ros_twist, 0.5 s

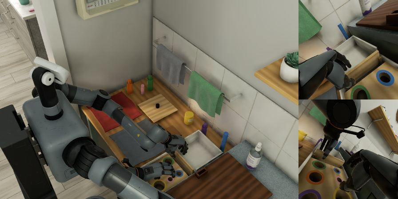R 409 -231 99, 56 -15 -82, 76 -32 57, 58, tips 17 10 124, 27 84 125, 6 84 125, -16 84 121. L 549 -163 71, 1 -12 -99, -100 8 -2, 36, tips 17 -20 124, 26 -73 125, 6 -73 125, -15 -73 121. Base. Camera -88 -843 1354, 40 59 -70, 83 -56 0

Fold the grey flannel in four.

right_twist: {linear: {x: 0.000, y: 0.000, z: 0.000}, angular: {x: 0.00, y: 0.00, z: 0.00}}
right_gripper: {position: 0.058}
right_thumb: {thumb_x: 0.000, thumb_y: 0.000, thumb_z: 0.000}
right_index: {index_x: 0.000, index_y: 0.000, index_z: 0.000}
right_middle: {middle_x: 0.000, middle_y: 0.000, middle_z: 0.000}
right_ring: {ring_x: 0.000, ring_y: 0.000, ring_z: 0.000}
left_twist: {linear: {x: 0.000, y: 0.003, z: 0.064}, angular: {x: 0.00, y: 0.00, z: 0.00}}
left_gripper: {position: 0.036}
left_thumb: {thumb_x: 0.000, thumb_y: 0.000, thumb_z: 0.000}
left_index: {index_x: 0.000, index_y: 0.000, index_z: 0.000}
left_middle: {middle_x: 0.000, middle_y: 0.000, middle_z: 0.000}
left_ring: {ring_x: 0.000, ring_y: 0.000, ring_z: 0.000}
cmd_vel: {linear: {x: 0.000, y: 0.000}, angular: {z: 0.000}}
